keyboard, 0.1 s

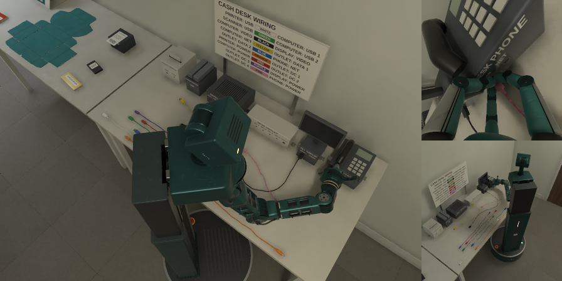R 518 1239 598, 34 71 61, -37 70 -61, 1, tips 0 -1 143, 12 7 149, -11 6 149. Base. Camera 1292, -2 85 53, 100 3 0

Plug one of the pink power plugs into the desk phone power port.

> a3 r1 s4 x1 index 1 1 1
